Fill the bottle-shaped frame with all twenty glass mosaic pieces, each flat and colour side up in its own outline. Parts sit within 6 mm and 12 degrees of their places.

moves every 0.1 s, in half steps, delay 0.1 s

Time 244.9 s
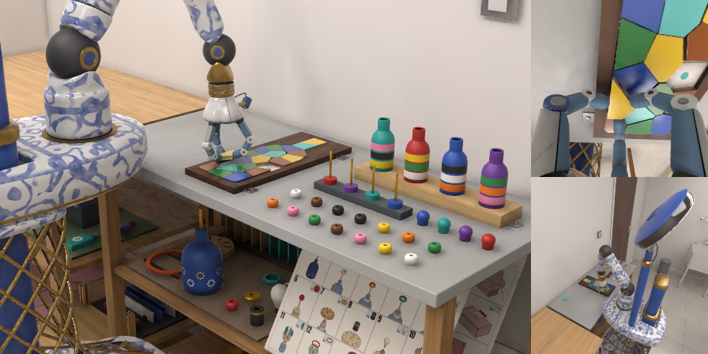C522 R479673716504600492540491409032t500477632i521512632m479512633e439538725

R500504500504504502500
R500506500504502502500
hold
R500504500
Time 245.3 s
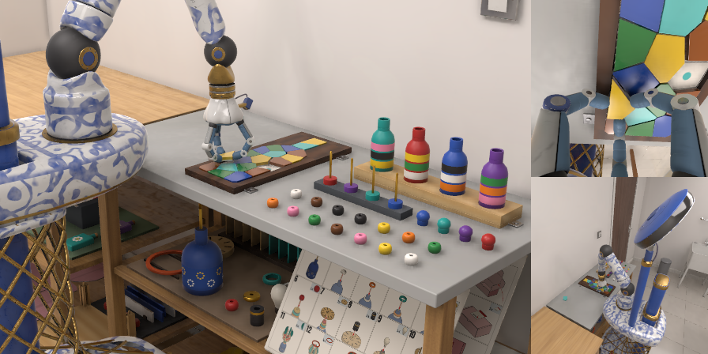C522 R479674716503600494538493408032t500477632i521512632m479512633e440539724

hold
R500502500
hold
hold
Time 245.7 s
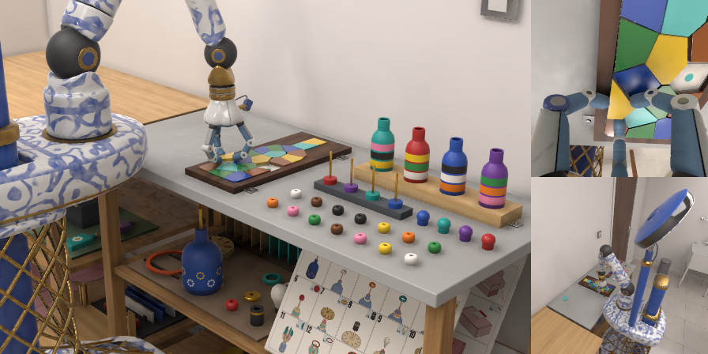C522 R479675716503600494539493408032t500477632i521512632m479512633e441539723

hold
Rt500501500i498499500m502499500
Rt500499500i499500500m501500500
Ri501500500m499501500
Rt500498500i501501500m498501500
Rt500497500i502501500
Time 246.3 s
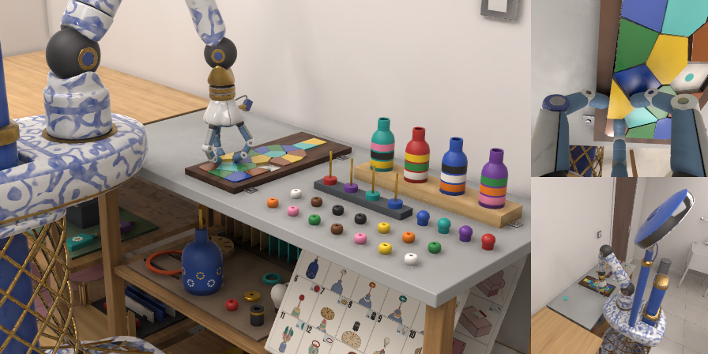C522 R479675716503600494539493408033t500476632i522512633m479512633e441539723

R500498500t500497500m497501500
R500494500
R500490500i501501499
R498482500
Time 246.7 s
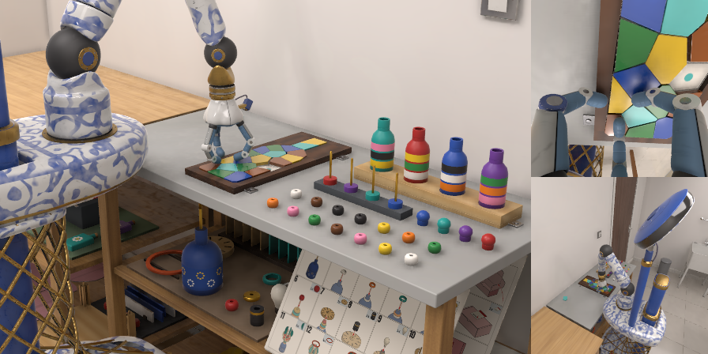C522 R479674716503600494539493408038t500473632i524513633m476513633e440539723

R498478500i500501500
R500484500
R500494500
hold
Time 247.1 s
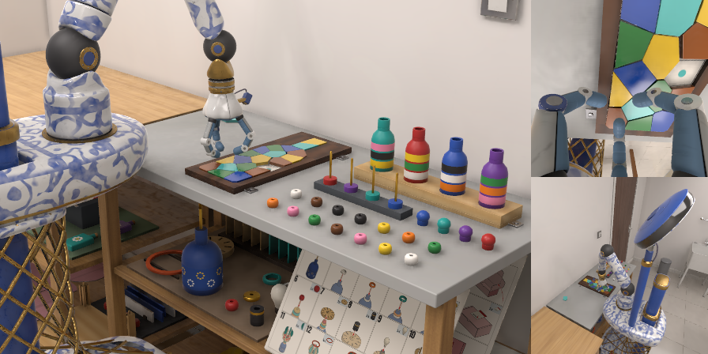C522 R479671716503600494539493408040t500472632i524514633m476514633e437537723

hold
R501496508502496500500t500495501i505502501m496503501
R501494520502488500500t500493504i506503503m494504503
R502492551502472502500
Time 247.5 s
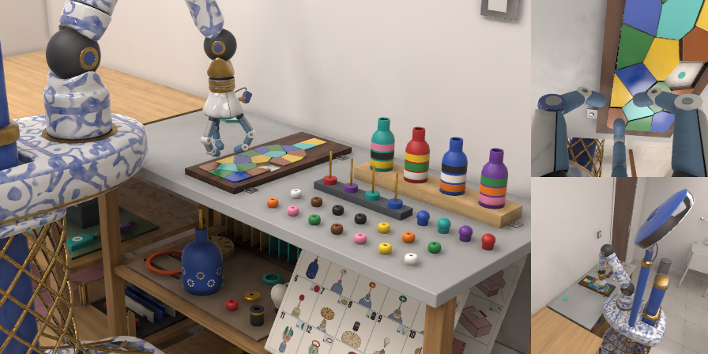C522 R479670717503600495541494409044t500470633i526515633m474515634e437536722

R502492581501456504500
R503494605499444504500
R503498617502438502500
R503500621502434502500
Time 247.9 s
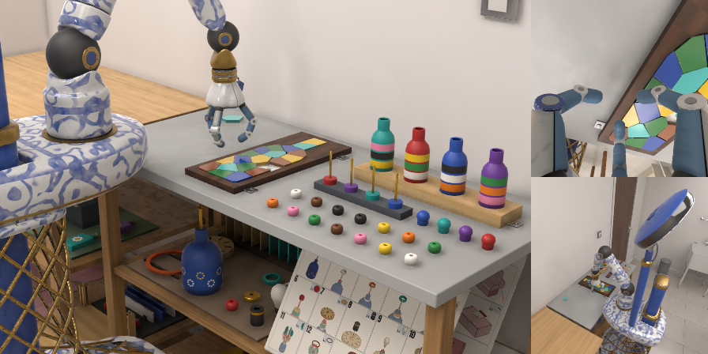C522 R479669735502600495569495428053t500466636i530517636m470517636e434538727

R503500621502434502500
R503500621502434502500
R503500621504434502500
R502502623504434502500
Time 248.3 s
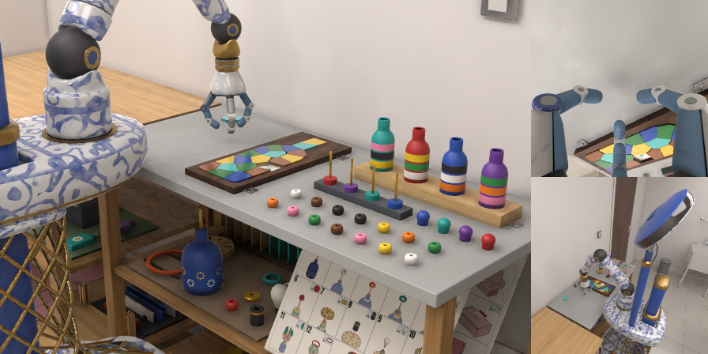C522 R480669762502600497595497470053t500466636i530517636m470517636e434543736

R503506621504434502500
R503508621504434502500
R503510619504434502500
R504510609504440501500
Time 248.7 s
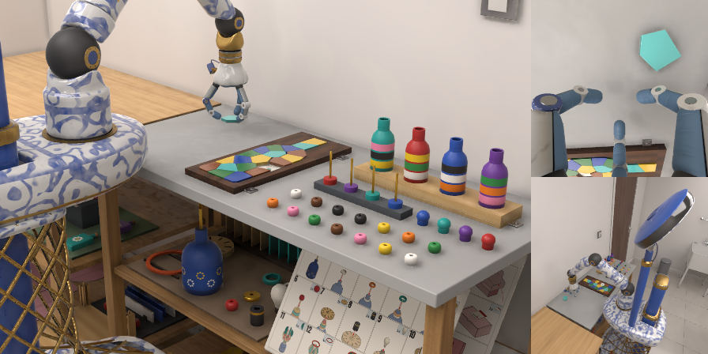C522 R481670788500600498598500519053t500466636i530517636m470517636e437552744

R504508593504450501500
R502504563504466501500
R502504533502482500500
R500502512
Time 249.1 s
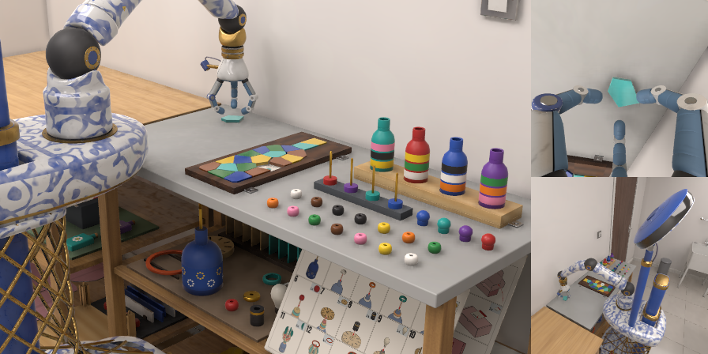C522 R482672805500600500587500549053t500466636i530517636m470517636e440564751

R499500504502498500500
hold
hold
R498508498
